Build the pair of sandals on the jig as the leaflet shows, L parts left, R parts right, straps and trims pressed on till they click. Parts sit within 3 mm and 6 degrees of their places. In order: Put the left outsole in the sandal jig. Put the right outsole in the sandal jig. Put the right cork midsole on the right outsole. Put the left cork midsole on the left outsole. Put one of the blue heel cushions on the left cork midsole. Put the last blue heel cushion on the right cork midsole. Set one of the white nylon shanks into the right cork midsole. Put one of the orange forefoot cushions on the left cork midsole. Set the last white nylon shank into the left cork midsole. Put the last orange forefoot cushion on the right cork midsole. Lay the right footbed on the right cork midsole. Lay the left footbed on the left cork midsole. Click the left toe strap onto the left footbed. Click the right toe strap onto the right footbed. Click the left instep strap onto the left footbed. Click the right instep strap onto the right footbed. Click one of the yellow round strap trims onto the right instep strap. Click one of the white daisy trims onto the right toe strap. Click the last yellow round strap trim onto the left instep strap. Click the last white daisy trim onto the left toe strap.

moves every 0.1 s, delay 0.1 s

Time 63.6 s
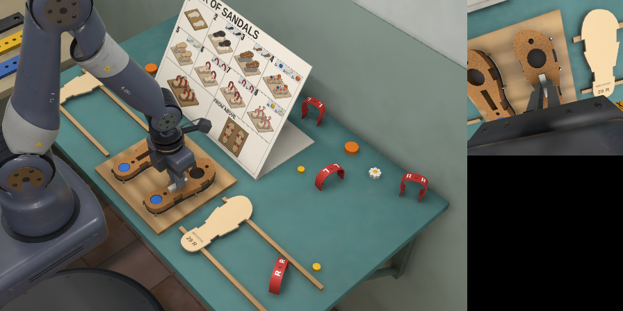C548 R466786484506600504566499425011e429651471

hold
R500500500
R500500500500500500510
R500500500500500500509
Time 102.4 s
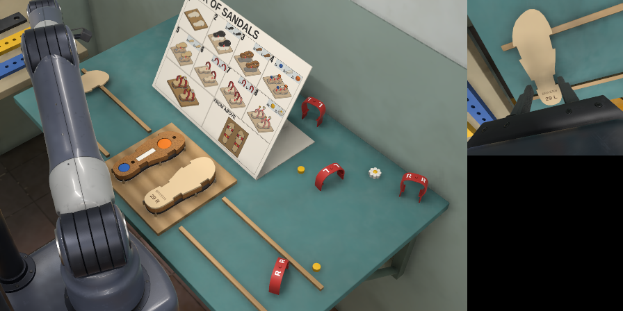C548 R389789566500600500565500424051e413697492

R500508499
R501504499
hold
hold
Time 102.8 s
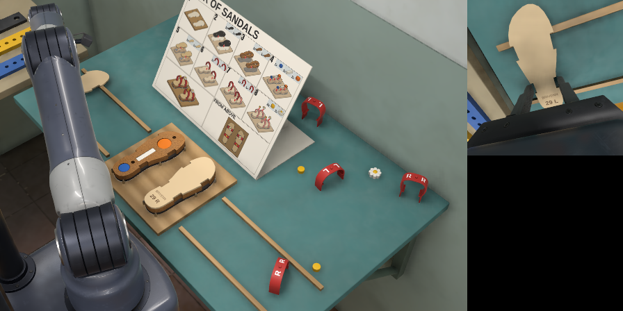C548 R389792566500600500565500424051e412699493

R500499499500500500479
hold
hold
hold
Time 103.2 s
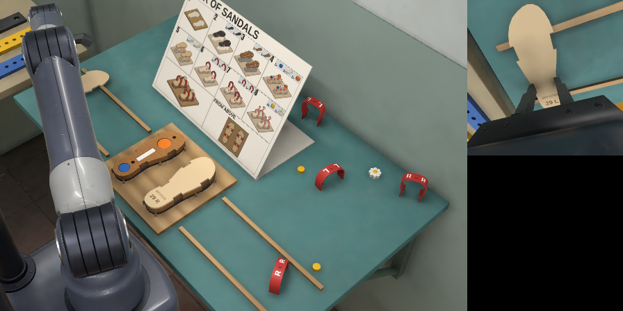C548 R389792566500600500565500424040e412699493

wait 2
R500491499
R503482496
R517479481
R532481464
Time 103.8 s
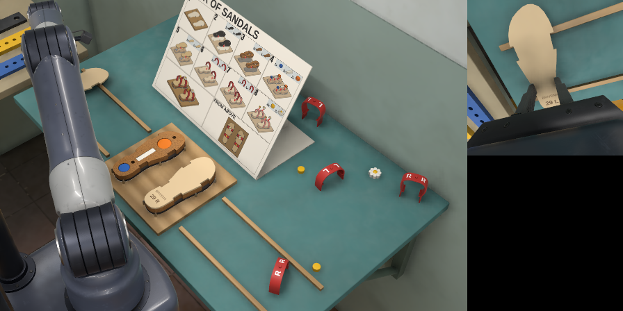C548 R390787565500600500565500424039e414692490

R539484455
R540487454
R541489453
R542491452
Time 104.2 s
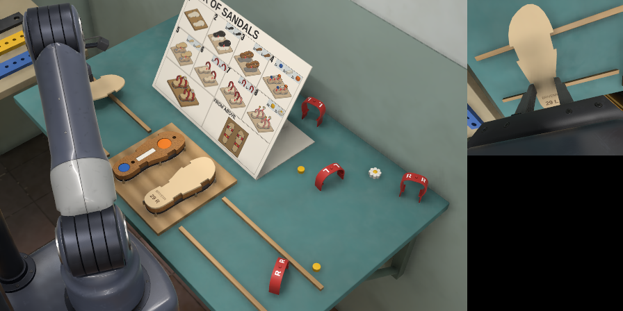C548 R404782548500600501565501424039e421676480

R541493453
R541494453
R542496453
R542499453
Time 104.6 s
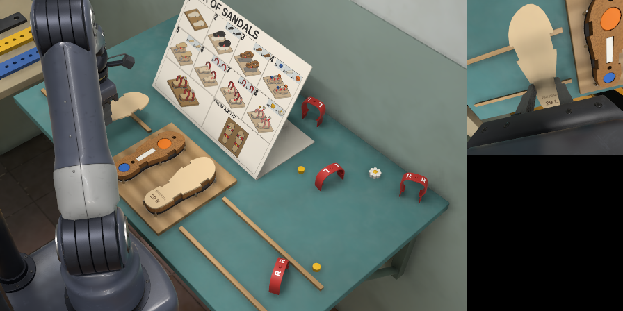C548 R424779525500600500565501424039e432660464

R542503453
R539506456
R526509470
R513511484
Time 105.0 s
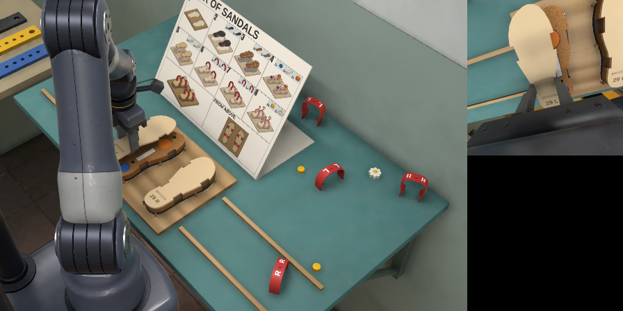C548 R439780508499600500565501424039e438655456

R504507495
hold
hold
R500501500
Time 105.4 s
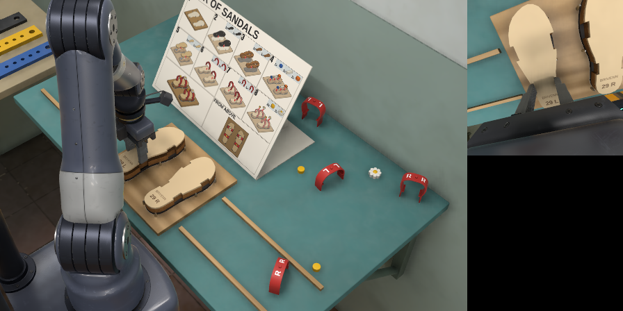C548 R442783504500600500565500424039e440655456

R500504500
R501505499
R501504499
R500502499
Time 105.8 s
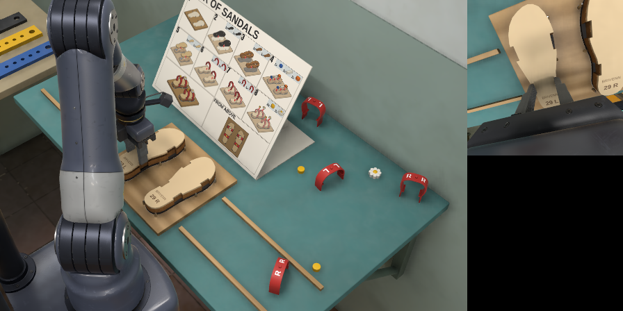C548 R442785504500600500565500424039e440656457

R500502500
hold
R501501499
hold
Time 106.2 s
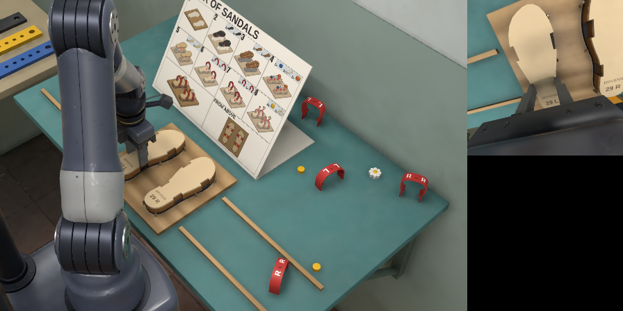C548 R442786504500600500565500424039e440657458

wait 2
R500500499
R500500499500501500510
R500500499500501500509
hold
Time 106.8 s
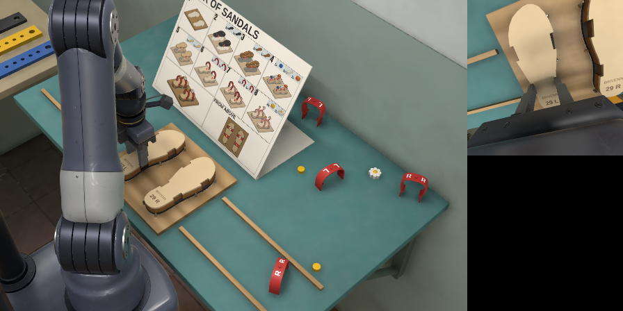C548 R442786504500600500565500424048e440657458

hold
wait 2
R501490499
R505481499500501500500
R525484495501509500500
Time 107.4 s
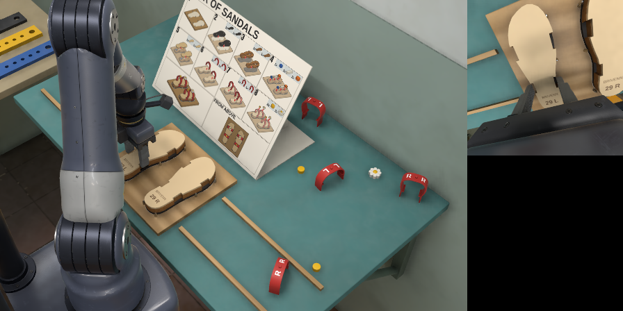C548 R442785504500600500565500424048e440656457

R548492491500518500530
R559494485500525500500
R558493483500527500500
R557492481500530499500
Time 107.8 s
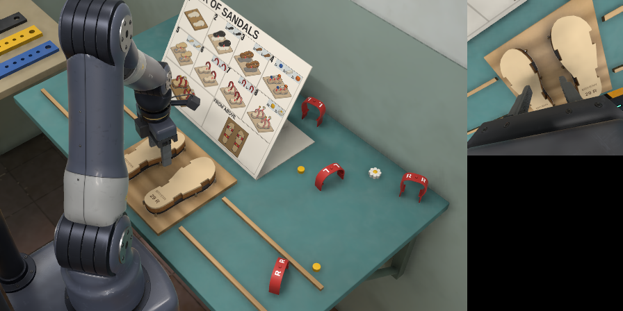C548 R462779499499600500540500409067e450653450

R559492480500533499500
R558493479500534499500
R557493480499535500500
R559493480499536500500
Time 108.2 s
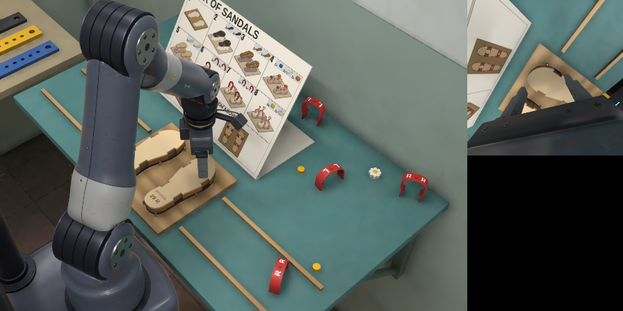C548 R483777492500600501499501400078e457653446

R559494481500535499500
R558494483500534499500
R559495485500532499500
R560497487499530499500
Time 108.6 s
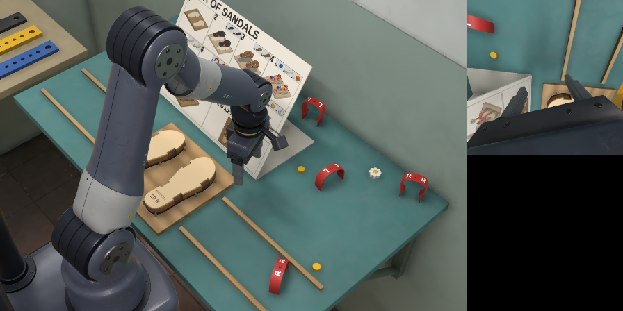C548 R511774483499600500444500417078e470656442

R560498490499528500500
R560501497500522500500
R559505504500516499500
R551510518500508499500
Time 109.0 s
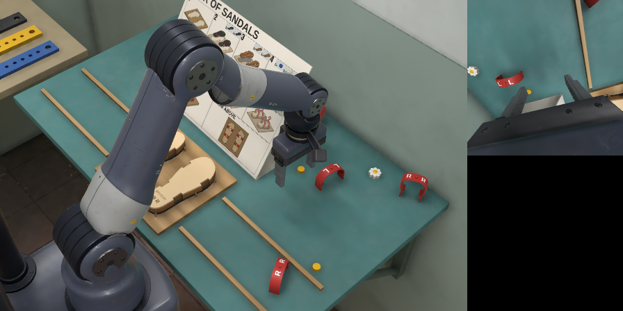C548 R537773481499600500417499444078e485664444

R542515529
R525514528
R510509520
R502503510
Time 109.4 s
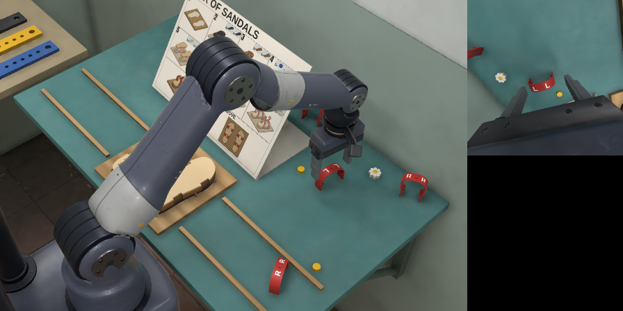C548 R552779490499600500415499447078e494675450

hold
R500500500
hold
hold
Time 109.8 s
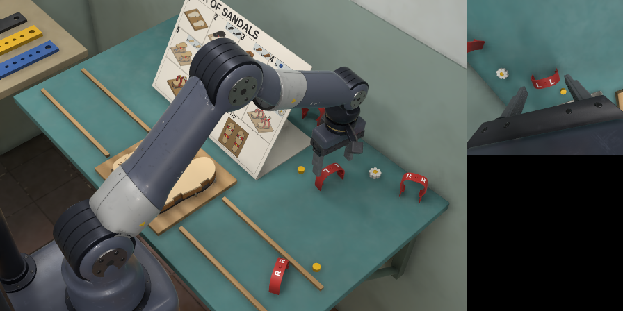C548 R553780492500600500415500447078e495676452

R499499500
R498498500
R498498500
hold
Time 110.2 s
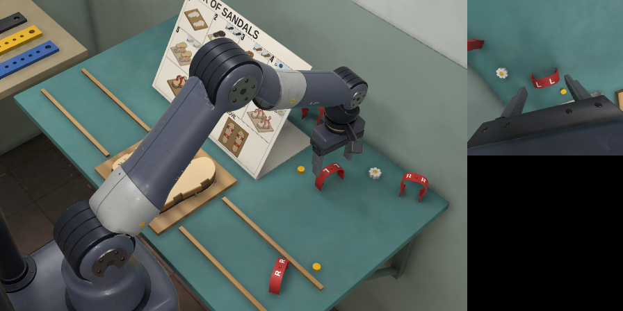C548 R553780493500600500415500447078e495676452

hold
R499504499
R499510499
R499516499
R499520499
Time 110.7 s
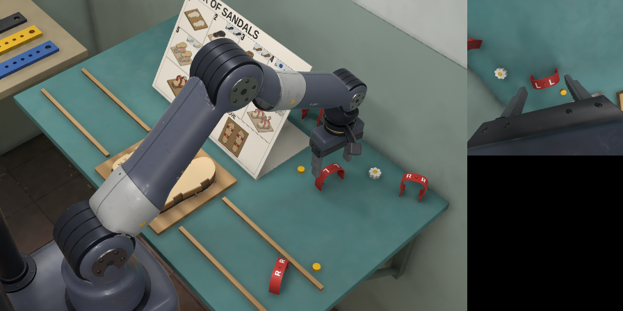C548 R553782493500600500415500447078e495677452

R499521499
R500518500
R500510499
hold
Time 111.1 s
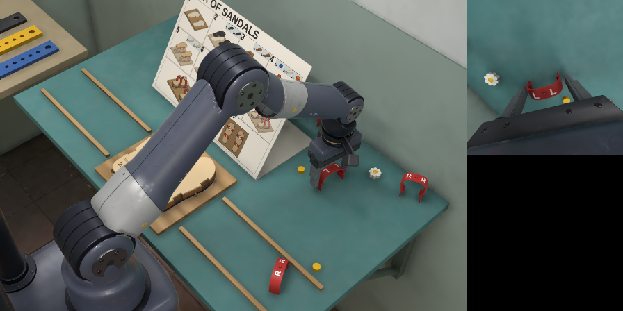C548 R553791493500600500415500447078e498681454

R499500499
R499499500500500500479
hold
hold
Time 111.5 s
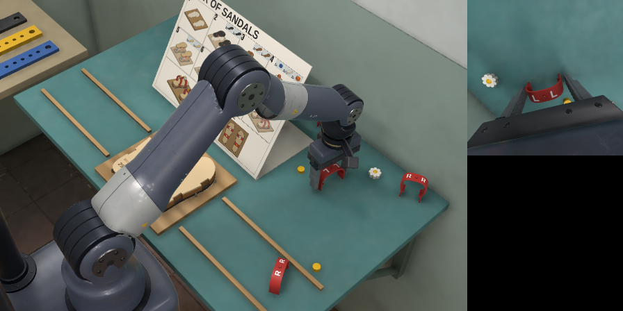C548 R553791493500600500415500447070e498682455

hold
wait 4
R500499498
hold
hold
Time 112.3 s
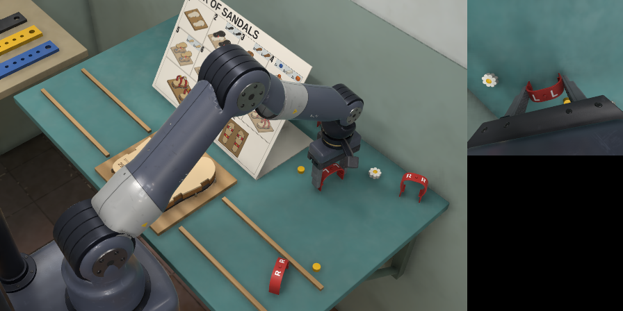C548 R553791493500600500415500447067e498682454

hold
R500491499
R498482496500499500500
R488477477500492500500
R475476459500483500500
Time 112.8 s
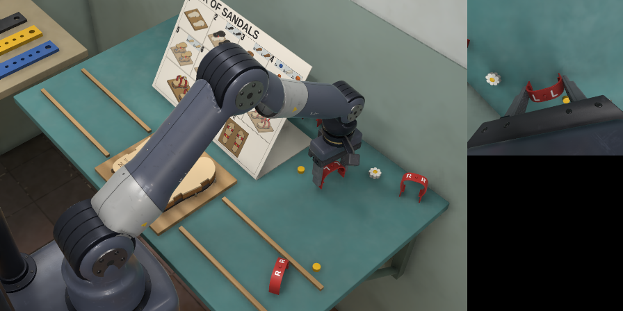C548 R553788492500600500416500447067e497680453

R459478463500478500500
R446482478499475500500
R438487495499471500500
R437492507500470501500
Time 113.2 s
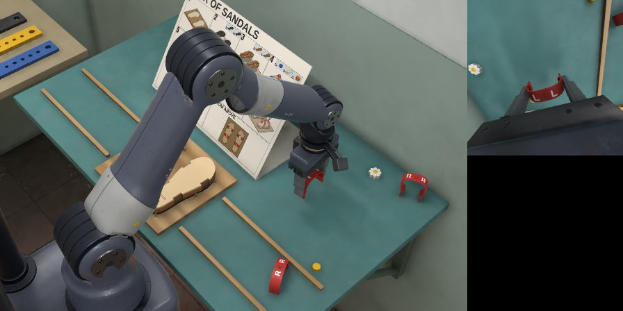C548 R536779479501600500436500423067e484664444

R437495516500468501500
R438496521500467501500
R438498526500467501500
R439500528500467501500
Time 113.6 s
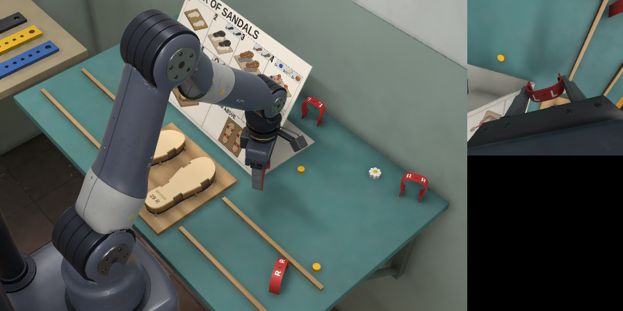C548 R506776486500600500484500401067e466655445

R440501531500467500500
R441501532501468501500
R442502533501470501500
R443503534500472501500
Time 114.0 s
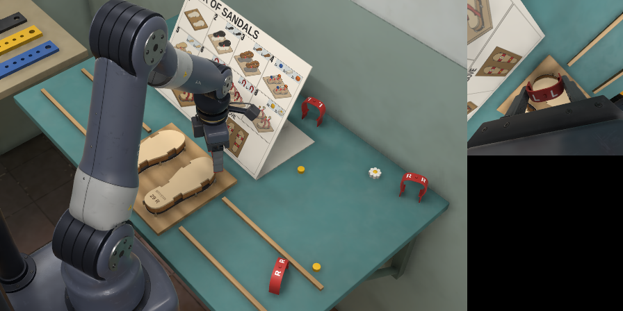C548 R484777497501600500527499404067e457654449

R443503535500474501500
R447504532500478501500
R463507522501486501500
R481508512501494501500
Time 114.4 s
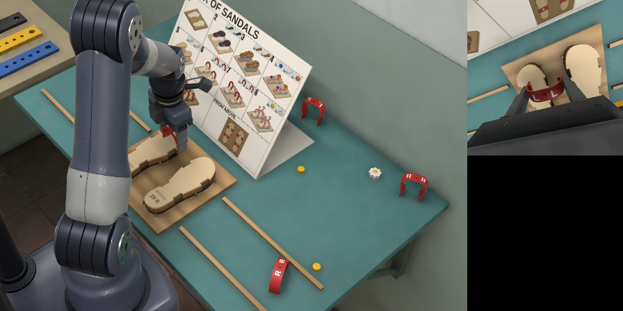C548 R458778513500600499563499422067e447657459

R494506504
R499502501500500500500
hold
hold
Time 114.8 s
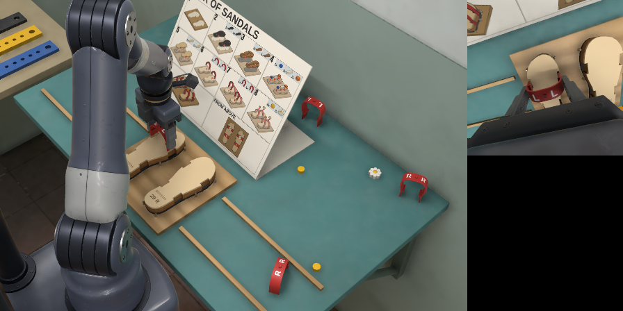C548 R456781515500600500565500424067e446658461

R500499499
hold
R500500499
R500502500
R500503500500499500500
R500503499
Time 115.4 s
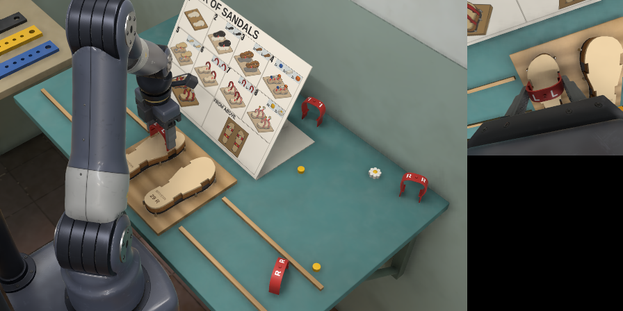C548 R455781515500600500565500424067e446659461

R500502499
R501502499
R501504499
R501505499
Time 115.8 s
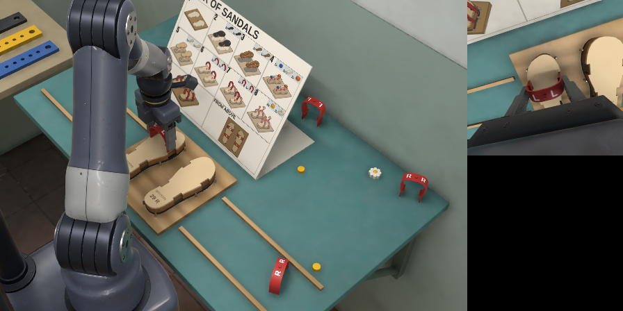C548 R455782515500600499566500425067e446659462

R500505499
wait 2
R500502499
R499500499500501500500
R500500499
R501500499
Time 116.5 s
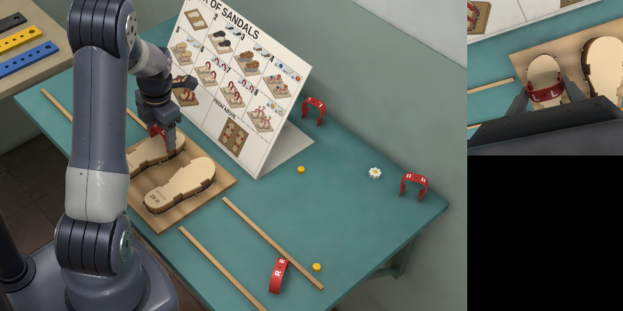C548 R455782515500600500565500424067e446659462

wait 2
R501501499
R501502499
R501504499
R501506499
R500504500
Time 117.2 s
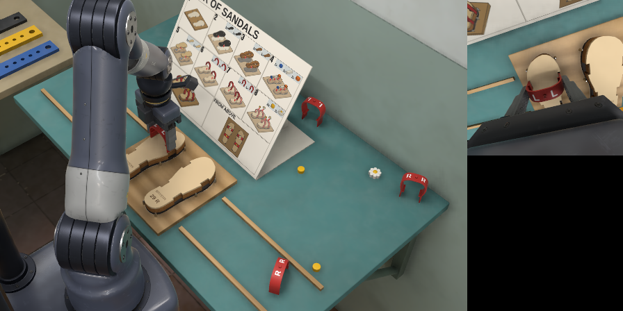C548 R456782515500600499565499424067e446659462

hold
R500499499
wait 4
R501500499
hold
hold
hold
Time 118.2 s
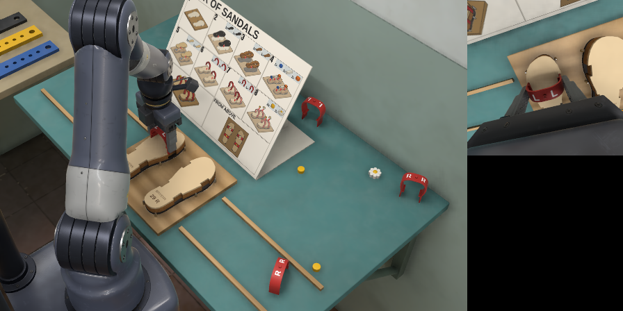C548 R456784515500600500565500424067e447660463

R500503499
R500506499
R500508499
R501508499
R501507499
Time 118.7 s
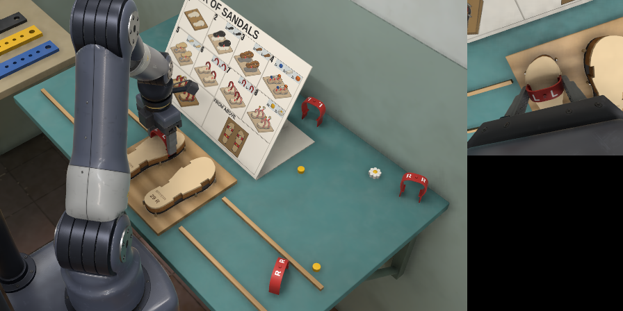C548 R456786515500600500565500424067e447661465

R501508499
R501509499
R500508498
R500504498
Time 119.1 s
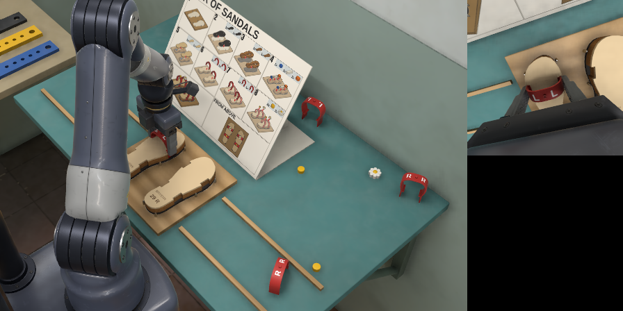C548 R456787515500600500565500424067e447661465

R500500498
R500499498
hold
hold
R500499499
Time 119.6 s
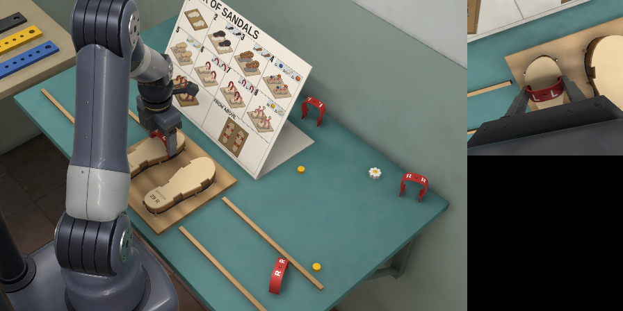C548 R456787515500600500565500424067e447661465

R500499499500499500510
R500499499500499500509
hold
hold
hold
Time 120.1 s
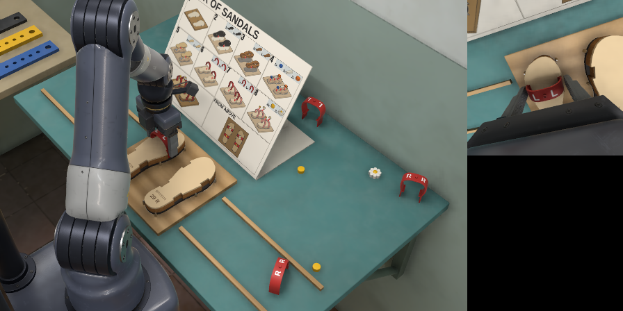C548 R456787515500600500566500425076e447661465

hold
R500478499
R503458496501499500500
R515461480500490500500
R528476462499480501503
